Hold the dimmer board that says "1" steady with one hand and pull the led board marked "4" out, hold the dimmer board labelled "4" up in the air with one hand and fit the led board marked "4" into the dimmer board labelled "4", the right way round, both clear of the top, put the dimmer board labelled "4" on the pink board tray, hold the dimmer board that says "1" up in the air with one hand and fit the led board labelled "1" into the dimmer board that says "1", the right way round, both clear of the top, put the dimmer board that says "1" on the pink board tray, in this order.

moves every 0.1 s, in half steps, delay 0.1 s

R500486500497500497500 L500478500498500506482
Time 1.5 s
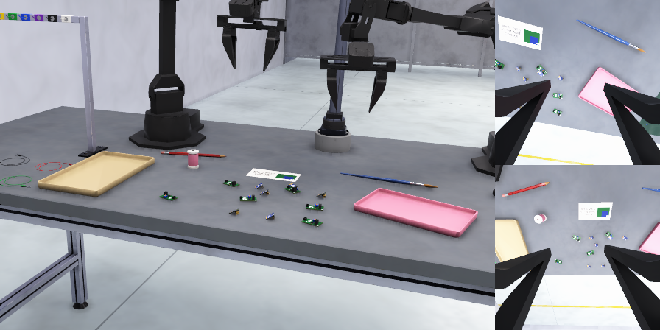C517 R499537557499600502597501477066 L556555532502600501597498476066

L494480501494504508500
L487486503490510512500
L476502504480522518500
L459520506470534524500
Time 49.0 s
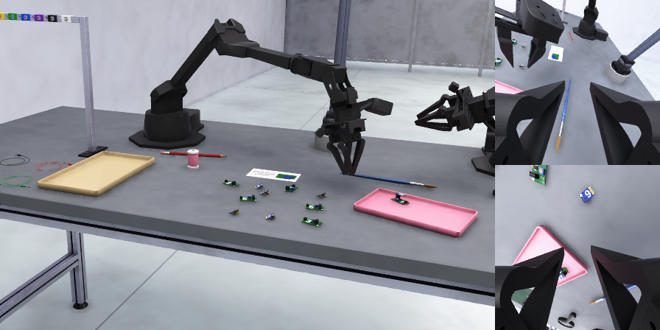C517 R551588525520597490497511599033 L594564545423544547545485588031

R442472505559624494500 L399480441520512511500
R442476505561622498500 L382478430524514515500
R441476506562622504500 L370476425525516517500
R440480508563620508500 L367474426520516519500
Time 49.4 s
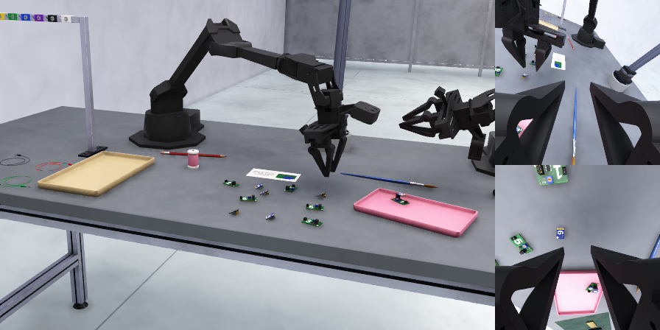C517 R541587527521597510562479576033 L580563536425535556551477583031

R441482509565618515500 L370472428515518523500
R441486512569616520500 L378472429511518524500
R445490514569610526500 L388474435507518526500
R451486512565600527500 L403474445503516525500
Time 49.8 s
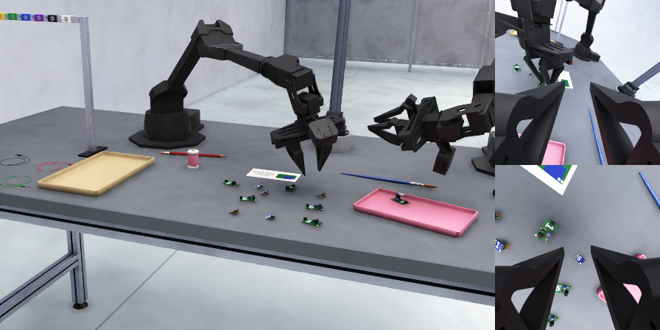C517 R533587529524593528594470519033 L563562525427524564559474577031

R460484508555582524500 L421474461500514523500
R471482504542560518500 L441472475498510519500
R480482499527538511500 L459474487
L474474494497504510500
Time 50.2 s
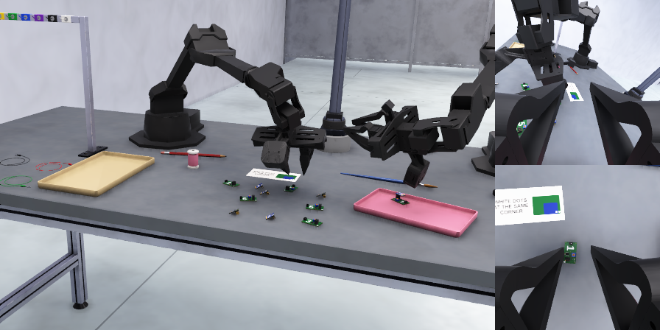C517 R525587531528584547591492460033 L549561517430515570567479571031

L486476499
hold
hold
hold
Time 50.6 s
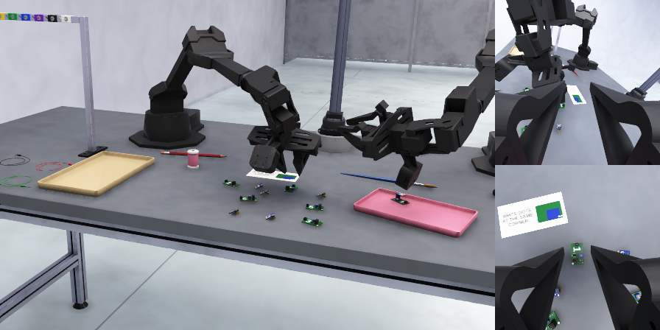C517 R524588532528582550589496455033 L547561516431514571568481571031

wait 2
R507476495494500495500
R511474496491500492500
R512486502
R512500507491500492500
R512512510494500495500
R512518510495500496500
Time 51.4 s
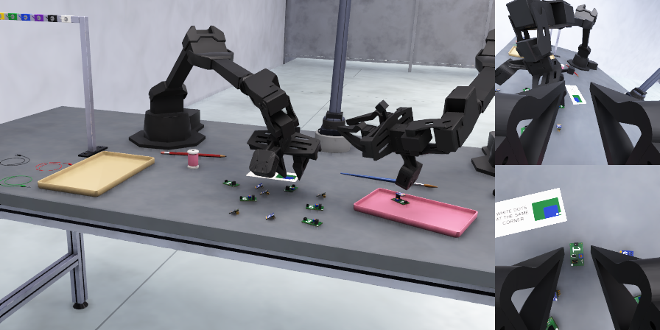C517 R524592533530582549589495455033 L547561516431514571568481571031

R512512507
R512504504495498496467
hold
R510490500
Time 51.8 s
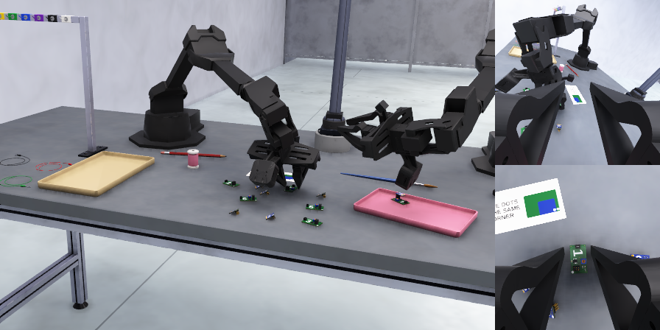C517 R525596534530582548589495454025 L547561516431514571568481571031

hold
hold
hold
R512464492492500494500 L493478502499500504505
R511438486488498493500
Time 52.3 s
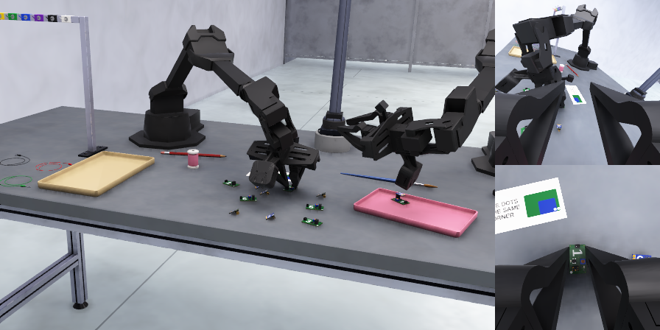C517 R525596534530582549589495454019 L547561516431514571568481571031

R511422486483494489500
R512406489474484484500
R520392488459468474500
R530386488442454466500
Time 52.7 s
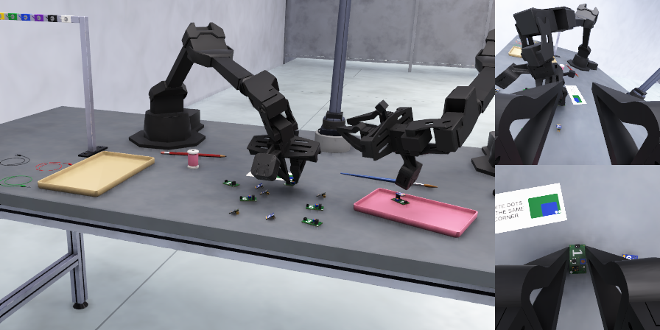C517 R525590532531584544591486461019 L547561516430514571568480571036

R543382486425436459500
R552378480412424456500 L495480503
R553376476403416457500 L492486509496502505500
R550376476399414462500 L489494517492504506500
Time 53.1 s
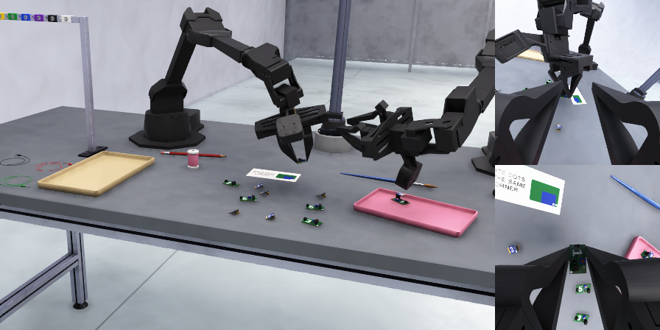C517 R531577530538590523591459510019 L547561516430514571568480571036

R543382478402418469500 L487500526489506507500
R538388482409428475500 L485506531488508508500
R530402486427444482500 L485506531488506508500
R522418489446460487500 L486506527489506507500
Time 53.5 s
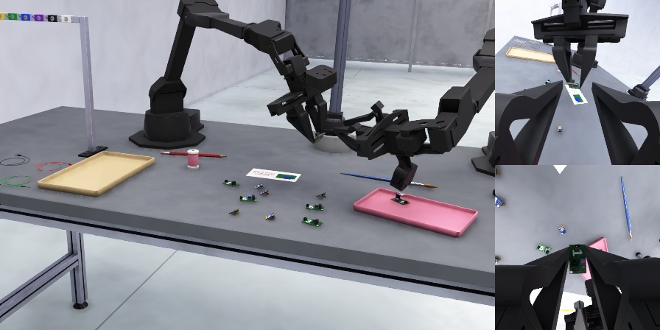C517 R537566527546589499569465563019 L546563520432516572570486570036

R512436494465476492500 L489500520492504506500
hold
R504454501487496494500
hold
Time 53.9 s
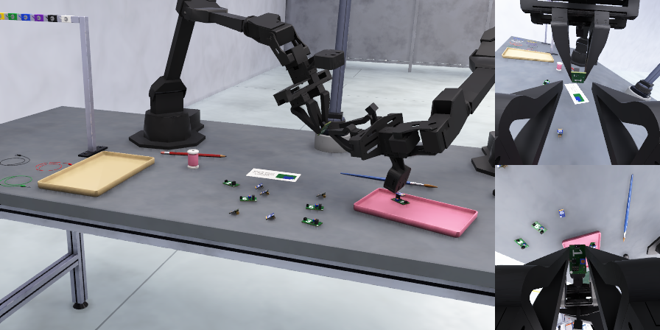C517 R538563525548588493562472573019 L545564522433517572572489569036

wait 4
L491484505497502503500
L485478509
L480476512
L476472517497504503500
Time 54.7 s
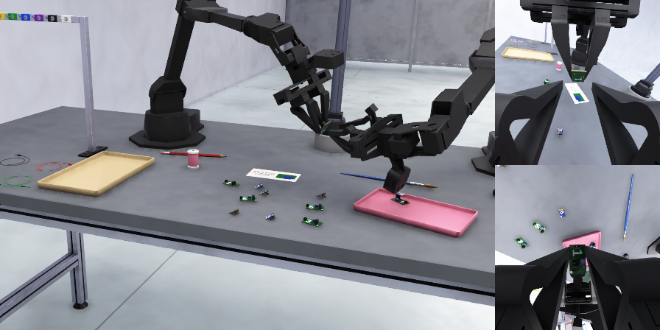C517 R538563525548588493562472573019 L544565522433517573572488569036

L476474519
L476476519
L480478518
L484480513497500503464
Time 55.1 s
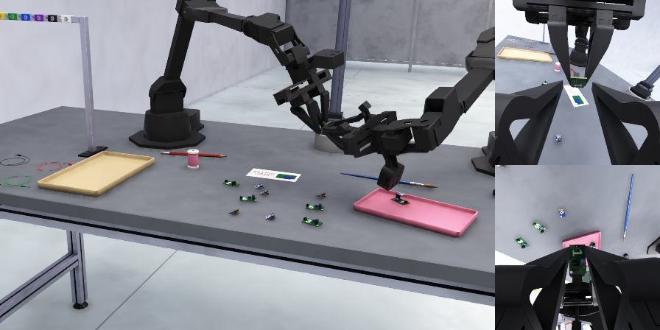C517 R538563525548588493562472573019 L542564524435517574573488568036

hold
L493478505499500504500
L495478503
hold
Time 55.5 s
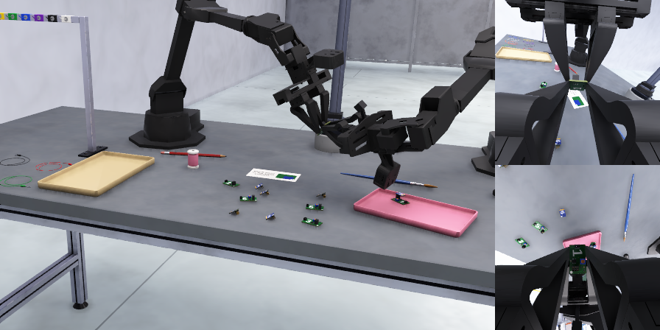C517 R537563525548588493562472573019 L541564525434518573573488568019

hold
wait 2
R507456503492498494512
hold
hold
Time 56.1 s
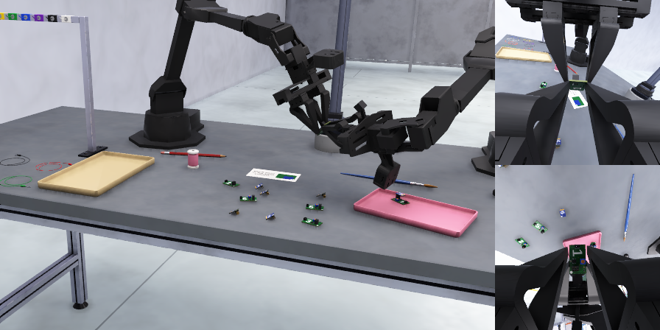C517 R538563525548588493562472573031 L541564525434518573573488568019

hold
R503450503489498494500
R498436499488500493500
R488426498488498496500
R477422500488496498500
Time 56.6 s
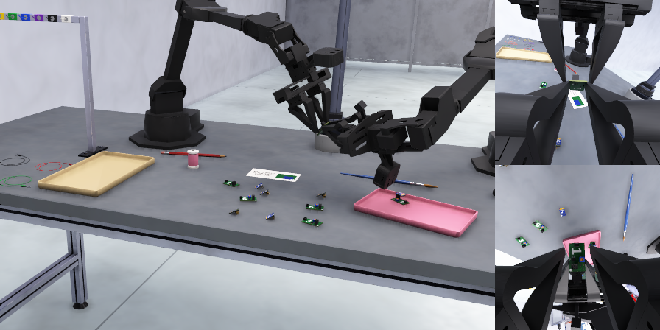C517 R537561526548587492562473574031 L541564525434518573573488568019

R462448500492488509500 L498474506497500503500
R444492493494478523500 L500466510496496502500
R426540489497466542494 L503462518495490496500
R413584483501454555500 L509460528492482491500
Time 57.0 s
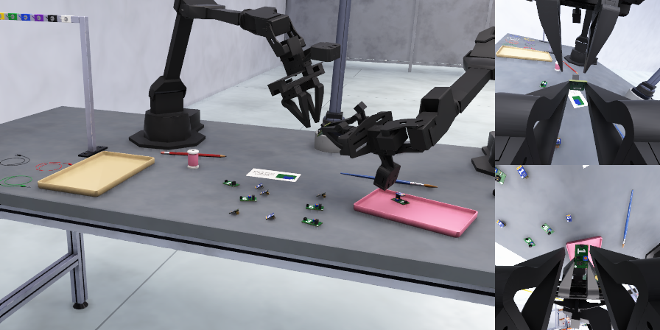C517 R530562526538592496556480580028 L541566526433519572571486569019

R406610483508448563500 L514460540487476487500
R407610481512448561500 L522470552484470482500
R418592480513456554500 L530480558481466479500
R436566484510468542500 L533484561478466480500
